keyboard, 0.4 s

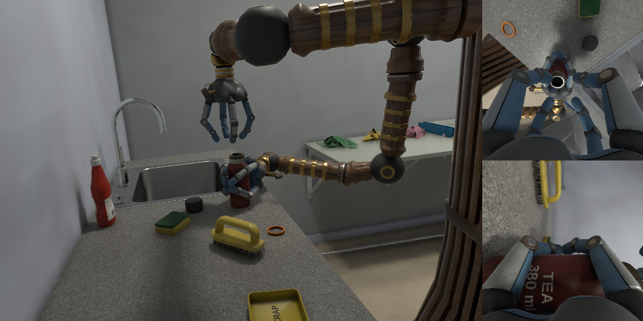R -68 363 1044, -53 0 -85, -60 -71 37, 4, tips 0 -12 169, 13 -2 169, 0 12 169, -13 -1 169. L -53 211 1093, -1 100 0, -96 -1 -27, 61, tips 0 41 179, 40 0 179, 0 -40 179, -41 0 179. Camera 453, -2 26 96, 100 7 0

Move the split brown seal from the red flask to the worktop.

R> x4 L> d14 f14 w2 e1 z2
